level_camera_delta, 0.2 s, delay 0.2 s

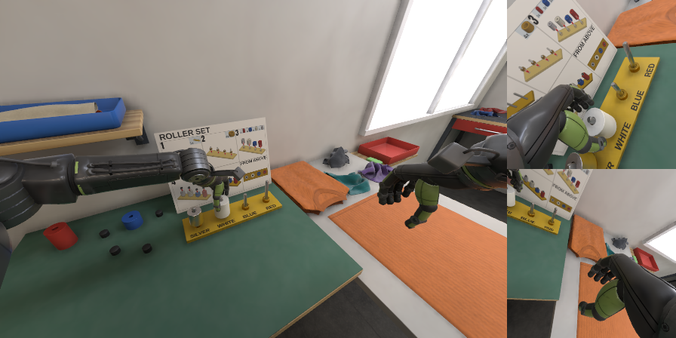R 300 264 267, 0 100 -1, -8 1 100, 49, tips 14 15 124, 21 79 125, 4 79 125, -13 80 122, -28 81 110. L -108 401 455, 0 100 1, -14 1 -99, 65, tips 15 -7 124, 21 -87 126, 4 -87 125, -13 -87 121, -27 -88 109. Base. Head 0 32. Camera 495, 0 52 85, 100 0 0

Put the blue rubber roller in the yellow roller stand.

R500500500500500500501t500500500i500500500m500500500r500500500l500500500 L487462494500500500508t500504500i500496500m500496500r500496500l500496499 B500500500 E501500
